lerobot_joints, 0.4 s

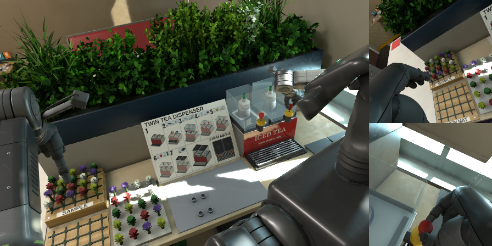R joints 101 62 -103 105 58 -108 146, 470 -439 1053, 29 -10 -95, -21 -98 3, 6, tips 14 34 124, 16 64 125, 7 45 63, -10 43 56, -22 42 51. L joints 10 114 20 94 111 -80 12, 377 463 1313, 0 0 -100, -100 0 0, 96, tips 15 12 123, 21 -106 124, 4 -106 125, -13 -107 122, -28 -104 102. Torso joints 345. Base. Camera -143 393 1670, 74 -36 -56, -51 -85 -13
{"right_j1.pos": 101.4, "right_j2.pos": 61.9, "right_j3.pos": -103.1, "right_j4.pos": 104.5, "right_j5.pos": 57.6, "right_j6.pos": -107.5, "right_j7.pos": 145.5, "right_grip.pos": 6, "right_thumb_x.pos": 14.4, "right_thumb_y.pos": 33.9, "right_thumb_z.pos": 123.7, "right_index_x.pos": 15.8, "right_index_y.pos": 64.3, "right_index_z.pos": 124.9, "right_middle_x.pos": 6.8, "right_middle_y.pos": 45.2, "right_middle_z.pos": 63.1, "right_ring_x.pos": -9.9, "right_ring_y.pos": 43.1, "right_ring_z.pos": 56.2, "right_little_x.pos": -21.6, "right_little_y.pos": 42.2, "right_little_z.pos": 51.2, "left_j1.pos": 10.1, "left_j2.pos": 113.9, "left_j3.pos": 20.4, "left_j4.pos": 93.6, "left_j5.pos": 110.8, "left_j6.pos": -80.1, "left_j7.pos": 11.6, "left_grip.pos": 100, "left_thumb_x.pos": 15.0, "left_thumb_y.pos": 12.0, "left_thumb_z.pos": 123.1, "left_index_x.pos": 21.1, "left_index_y.pos": -105.6, "left_index_z.pos": 124.2, "left_middle_x.pos": 4.0, "left_middle_y.pos": -106.2, "left_middle_z.pos": 125.3, "left_ring_x.pos": -12.6, "left_ring_y.pos": -106.9, "left_ring_z.pos": 121.5, "left_little_x.pos": -28.1, "left_little_y.pos": -104.4, "left_little_z.pos": 102.2, "t1.pos": 345.2, "forward.pos": 0.0, "left.pos": 0.0, "turn_left.pos": 0.0}

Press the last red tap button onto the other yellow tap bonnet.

{"right_j1.pos": 101.4, "right_j2.pos": 61.9, "right_j3.pos": -103.1, "right_j4.pos": 104.5, "right_j5.pos": 57.6, "right_j6.pos": -107.6, "right_j7.pos": 145.5, "right_grip.pos": 11, "right_thumb_x.pos": 14.3, "right_thumb_y.pos": 30.1, "right_thumb_z.pos": 124.1, "right_index_x.pos": 15.5, "right_index_y.pos": 67.2, "right_index_z.pos": 125.1, "right_middle_x.pos": 6.8, "right_middle_y.pos": 44.4, "right_middle_z.pos": 62.9, "right_ring_x.pos": -10.1, "right_ring_y.pos": 42.5, "right_ring_z.pos": 55.9, "right_little_x.pos": -21.4, "right_little_y.pos": 41.7, "right_little_z.pos": 50.9, "left_j1.pos": 10.2, "left_j2.pos": 113.9, "left_j3.pos": 20.4, "left_j4.pos": 93.6, "left_j5.pos": 110.8, "left_j6.pos": -80.1, "left_j7.pos": 11.6, "left_grip.pos": 100, "left_thumb_x.pos": 15.0, "left_thumb_y.pos": 12.0, "left_thumb_z.pos": 123.1, "left_index_x.pos": 21.1, "left_index_y.pos": -105.6, "left_index_z.pos": 124.2, "left_middle_x.pos": 4.0, "left_middle_y.pos": -106.2, "left_middle_z.pos": 125.3, "left_ring_x.pos": -12.6, "left_ring_y.pos": -106.9, "left_ring_z.pos": 121.5, "left_little_x.pos": -28.1, "left_little_y.pos": -104.4, "left_little_z.pos": 102.2, "t1.pos": 345.2, "forward.pos": 0.1, "left.pos": 0.0, "turn_left.pos": 0.0}
